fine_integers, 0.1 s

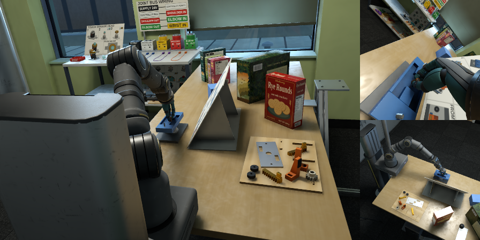R 634 135 82, 2 3 -100, 100 1 3, 4, tips 13 30 104, 18 49 105, 3 45 105. Base. Camera -437 -282 586, 86 30 -41, 29 -95 -9
63431,13489,8209,-22076,-22342,-561,400,1331,3027,10426,1791,4877,10518,326,4499,10547,0,0,0

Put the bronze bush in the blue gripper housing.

63419,13479,7870,-22074,-22337,-561,0,1268,3489,10297,1773,4709,10469,359,4170,10396,18,10,6
